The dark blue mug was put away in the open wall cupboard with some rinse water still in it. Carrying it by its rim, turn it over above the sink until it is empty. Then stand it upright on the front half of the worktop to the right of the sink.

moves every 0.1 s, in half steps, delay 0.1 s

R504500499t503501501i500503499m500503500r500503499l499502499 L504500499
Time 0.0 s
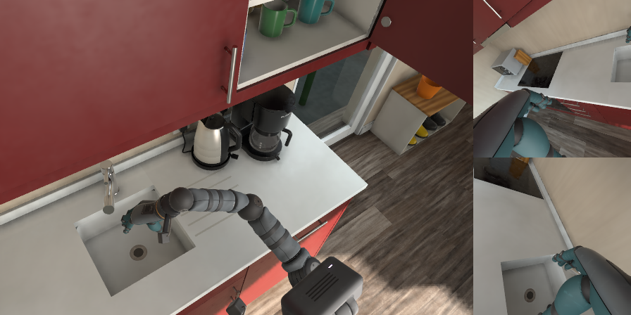C551 R461757382500600500401500516096t515488623i521606624m504606625r487607622l472604602e537744400 L493704282500600500599500484096t515512623i521394624m504394625r487393622l472396602e545712261

Rt499509501i501507497m500510498r499510496l497504497
Rt497519503i501507497l496503498
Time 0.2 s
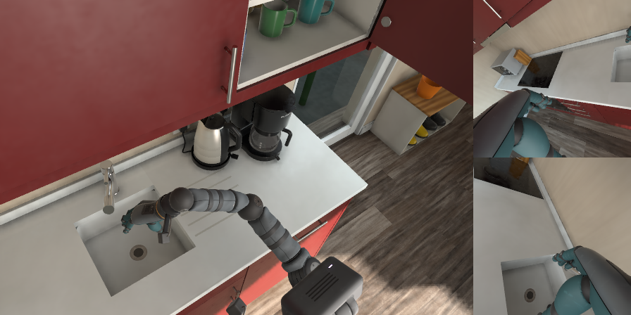C551 R461757382500600500401500516096t516491624i521608623m504610625r487611620l471606601e538745400 L493704282500600500599500484096t515512623i521394624m504394625r487393622l472396602e545712261

R501498499t496531503i501507497m500508498r499506498l497503498
Rt499530500i500506497
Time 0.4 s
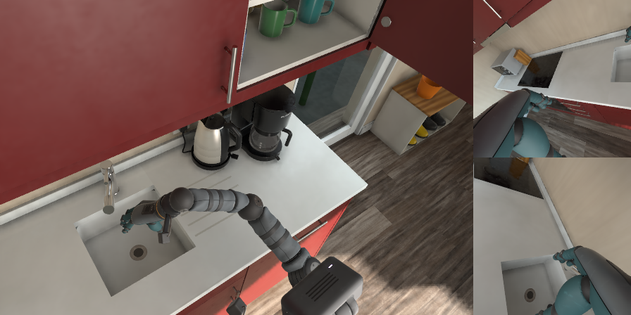C551 R461757382500600500401500516092t513507626i522612622m504616623r486616618l469606601e537744400 L493704282500600500599500484096t515512623i521394624m504394625r487393622l472396602e545712261

Rt502529498i500504498m500502500l499504497
Rt504528495l499504497
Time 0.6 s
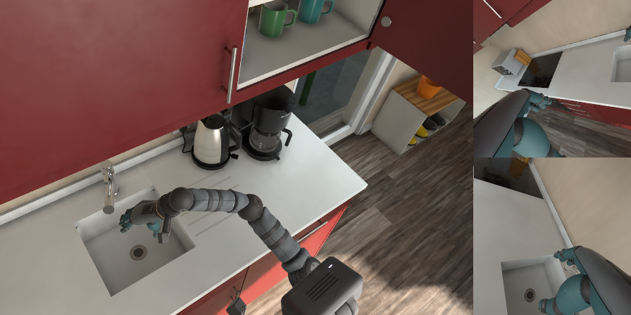C551 R461757382500600500401500516078t513523626i522614621m504618623r486617618l468607601e537744400 L493704282500600500599500484096t515512623i521394624m504394625r487393622l472396602e545712261

Rt504524494
hold
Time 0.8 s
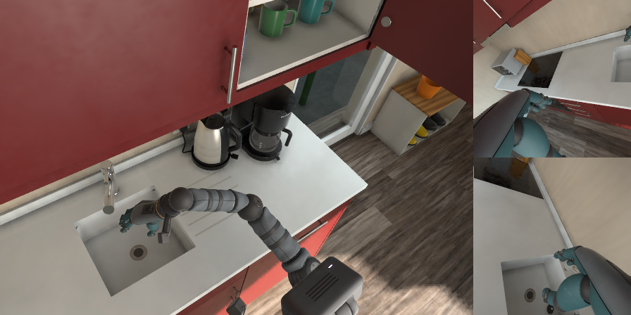C551 R461757382500600500401500516061t516540623i522614621m504619623r486617618l468608600e537744400 L493704282500600500599500484096t515512623i521394624m504394625r487393622l472396602e545712261

Rt501507498l499504497
hold
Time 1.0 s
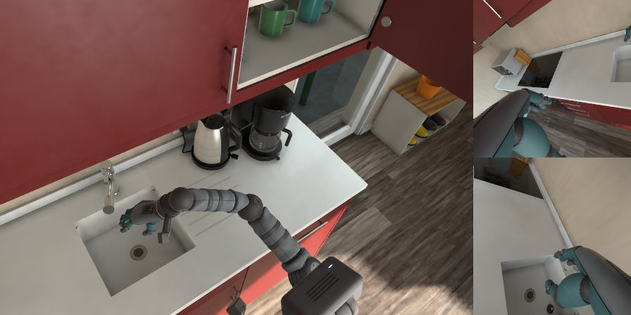C551 R461757382500600500401500516051t517550620i522614621m504618623r486617618l468609599e537744400 L493704282500600500599500484096t515512623i521394624m504394625r487393622l472396602e545712261

Rl499504497
Rl499504497
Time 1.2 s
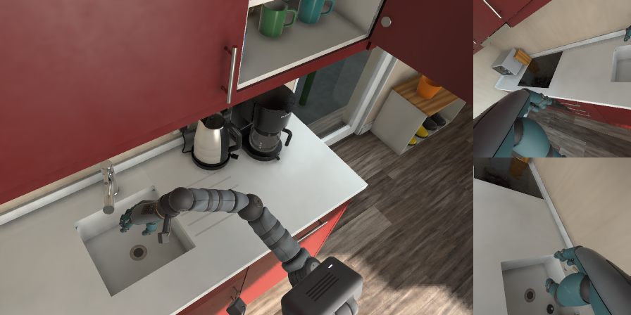C551 R461757382500600500401500516051t517550620i522614621m504618623r486617618l467611598e537744400 L493704282500600500599500484096t515512623i521394624m504394625r487393622l472396602e545712261

Rl499503497
Rl498503497
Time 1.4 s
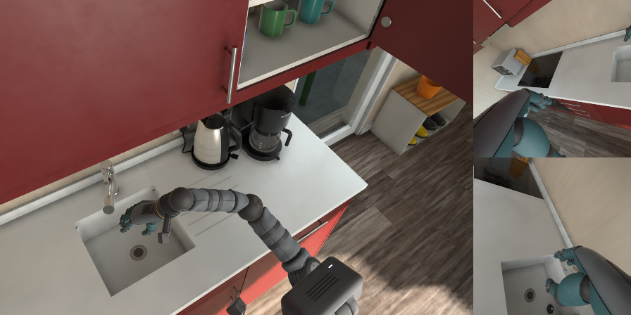C551 R461757382500600500401500516051t517551620i522614621m504618623r486617618l467613596e537744400 L493704282500600500599500484096t515512623i521394624m504394625r487393622l472396602e545712261

R504500499l498503497
R506500497l499504497
hold
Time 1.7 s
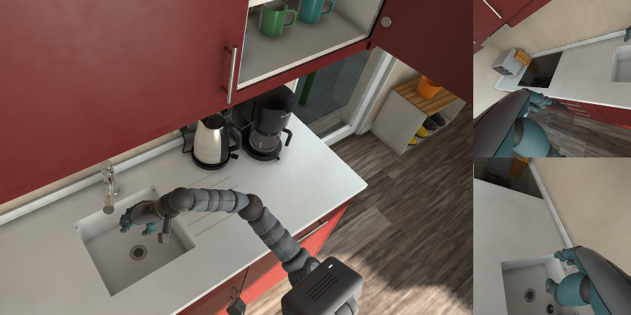C551 R461757381500600500401500516051t517551620i522614621m504618623r486617618l466613596e537744400 L493704282500600500599500484096t515512623i521394624m504394625r487393622l472396602e545712261

Rl499503497
Rl499503497
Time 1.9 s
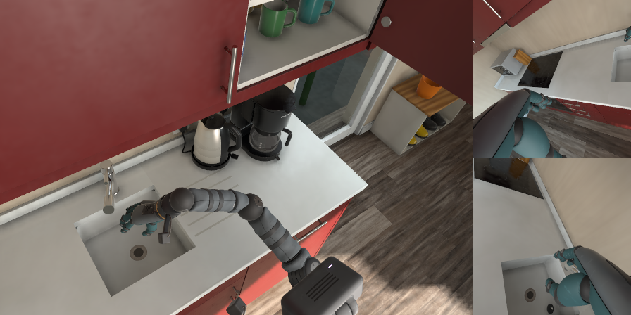C551 R461757381500600500401500516051t517551620i522614621m504618623r486617618l465616593e538744400 L493704282500600500599500484096t515512623i521394624m504394625r487393622l472396602e545712261

Rl499504496
R506498500
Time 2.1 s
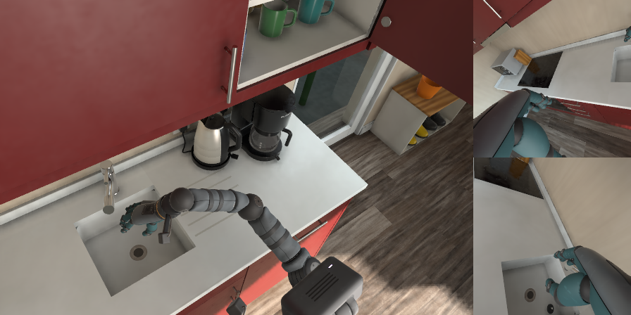C551 R461757381500600500401500516050t517551620i522614621m504618623r486617618l465619591e538744400 L493704282500600500599500484096t515512623i521394624m504394625r487393622l472396602e545712261

R517492506501504504500l499502498
R531484515501510510500
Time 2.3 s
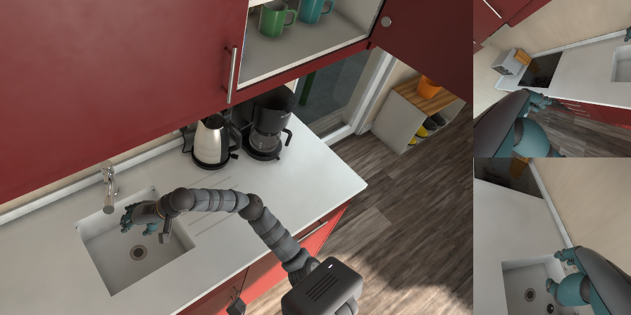C551 R462757382499600500401499517050t517551620i522614621m504618623r486617618l464620590e539744401 L493704282500600500599500484096t515512623i521394624m504394625r487393622l472396602e545712261

R544476527501514513500l499501499
R555470533501516516500l500501499
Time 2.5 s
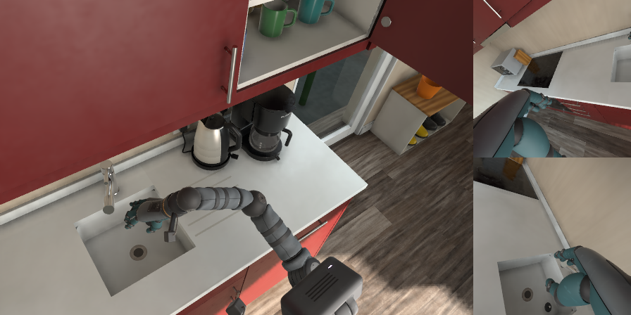C551 R465755384495600501402495521050t517551620i522614621m504618623r486617618l464620589e540745403 L493704282500600500599500484096t515512623i521394624m504394625r487393622l472396602e545712261

R567464539502520520500l500501499
R576458544504524521500
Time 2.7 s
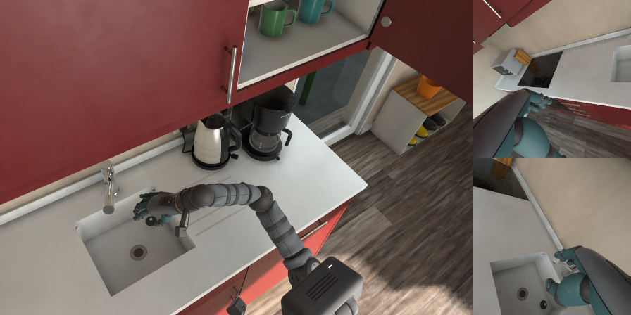C551 R471752388489599502404489527050t517551620i522614621m504618623r486617618l464621588e546745408 L493704282500600500599500484096t515512623i521394624m504394625r487393622l472396602e545712261

R579454547505526523500
R578454545506526521500
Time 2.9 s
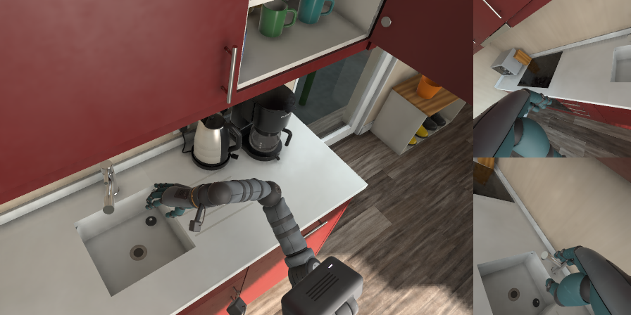C551 R481746395478597506410477538050t517551620i522614621m504618623r486617618l464621588e556745415 L493704283500600500599500484096t515512623i521394624m504394625r487393622l472396602e545712261

R578454545506526521500
R576454546508524520500
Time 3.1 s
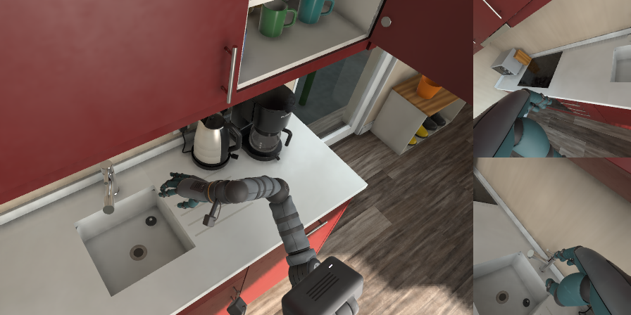C551 R489741400470595510417469546050t517551620i522614621m504618623r486617618l464621588e562746418 L493704283500600500599500484096t515512623i521394624m504394625r487393622l472396602e545712261

R576452546509524522500
R576452546511524520500
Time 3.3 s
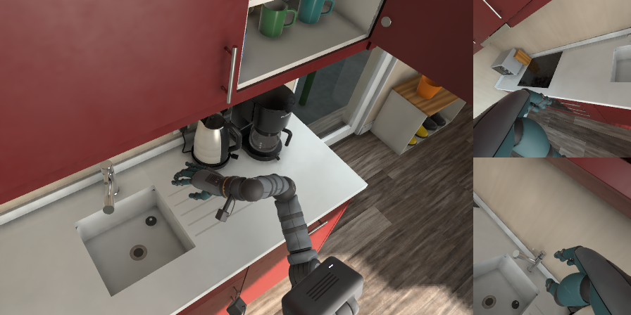C551 R497735406464592516425461553050t517551620i522614621m504618623r486617618l464621588e567747421 L493704283500600500599500484096t515512623i521394624m504394625r487393622l472396602e545712261

R575452545512524519500
R574450543512524519500
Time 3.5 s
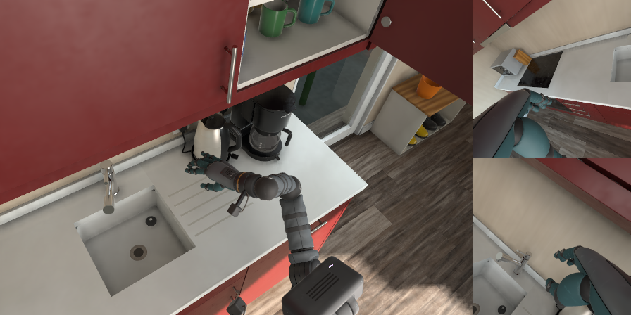C551 R503731411460589522431455556050t517551620i522614621m504618623r486617618l464621588e569747421 L493704283500600500599500484096t515512623i521394624m504394625r487393622l472396602e545712261

R574448543512524519500
R574450543514524517500
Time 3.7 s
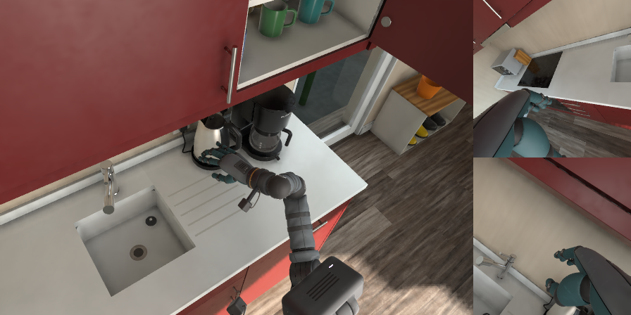C551 R513724417455583532442446561050t517551620i522614621m504618623r486617618l464621588e575747423 L493704283500600500599500484096t515512623i521394624m504394625r487393622l472396602e545712261

R572450545514524517500
R569448545515524516500e530498502
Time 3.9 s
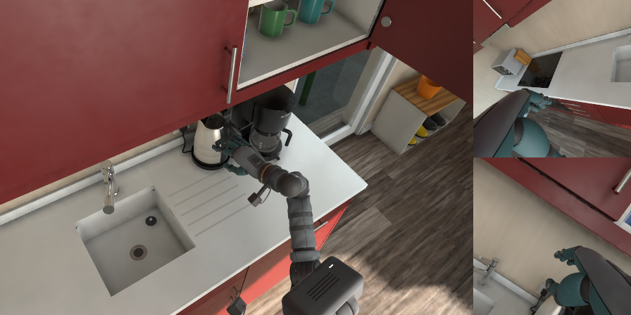C551 R521719423452578540452439563050t517551620i522614621m504618623r486617618l464621588e578748423 L493704283500600500599500484096t515512623i521394624m504394625r487393622l472396602e545712261

R569446545514522515500e530496500
R568446543516522515500 L502500496
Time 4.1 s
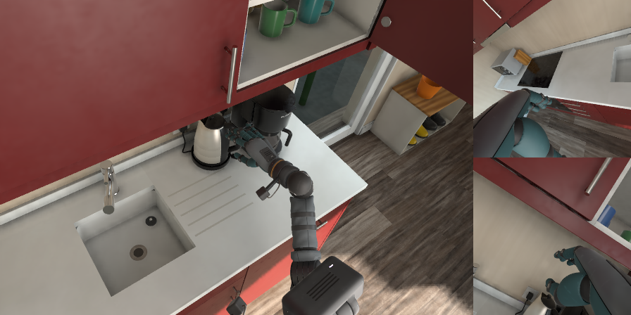C551 R528712429452573548461433563050t517551620i522614621m504618623r486617618l464621588e581747423 L493704283500600500599500484096t515512623i521394624m504394625r487393622l472396602e545712261

R565448543516522515500
R561450542515522513500
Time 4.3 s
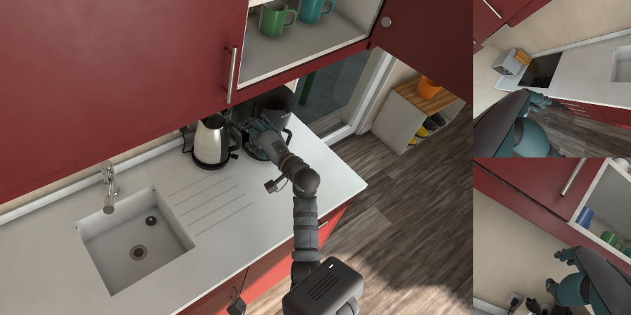C551 R535707434452567556470427562050t517551620i522614621m504618623r486617618l464621588e583747423 L493704283500600500599500484096t515512623i521394624m504394625r487393622l472396602e545712262

R554454534514518509500
R543462525512514507500
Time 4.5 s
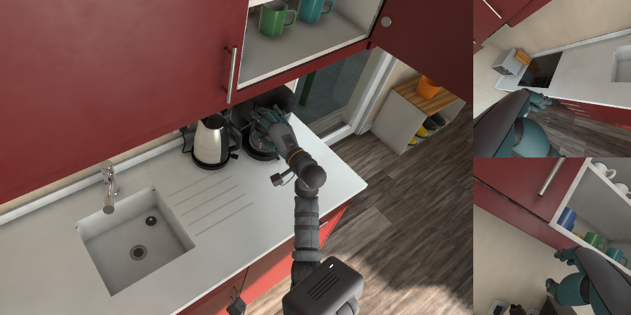C551 R540703438453564561476424561050t517551620i522614621m504618623r486617618l464621588e584747423 L493704283500600500599500484096t515512623i521394624m504394625r487393622l472396602e545712262

R531472518508512506500
R519482512506508503500
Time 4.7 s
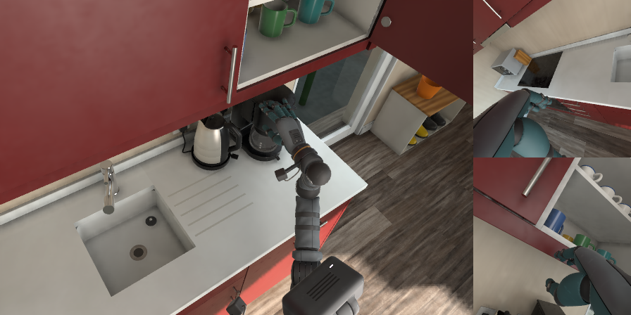C551 R545698442455560567482421559050t517551620i522614621m504618623r486617618l464621588e585747423 L493704283500600500599500484096t515512623i521394624m504394625r487393622l472396602e545712262

R510490505504504502500
hold
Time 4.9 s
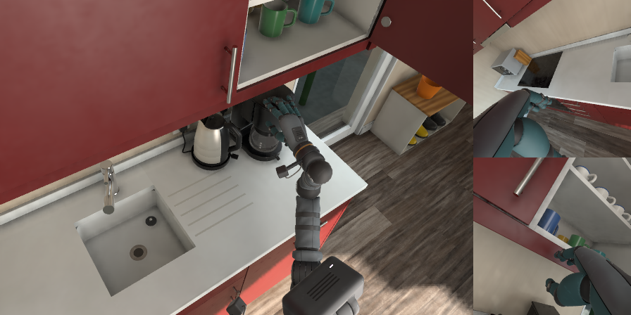C551 R546697442456559568483420558050t517551620i522614621m504618623r486617618l464621588e585747423 L493704283500600500599500484096t515512623i521394624m504394625r487393622l472396602e545712262

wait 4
R503498494
hold
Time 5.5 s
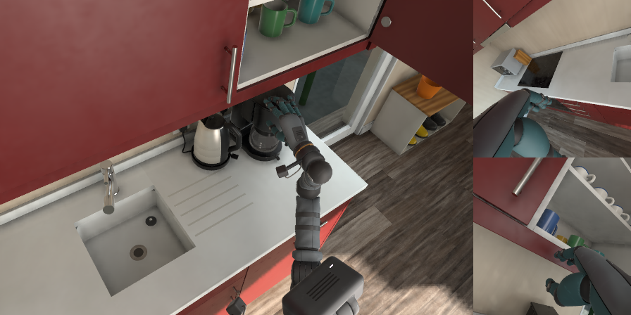C551 R546697443456558568483420558050t517551620i522614621m504618623r486617618l464621588e585747423 L493704283500600500599500484096t515512623i521394624m504394625r487393622l472396602e545712262

hold
R502498496
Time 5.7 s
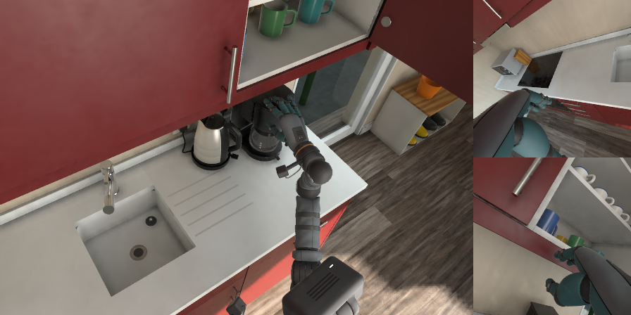C551 R546697442456558568483420558050t517551620i522614621m504618623r486617618l464621588e585747423 L493704283500600500599500484096t515512623i521394624m504394625r487393622l472396602e545712262

R502496496 L503498497e499496496
R502486496e503488500 L503488497e499488496
R503474497e503476500 L503474497e499474499
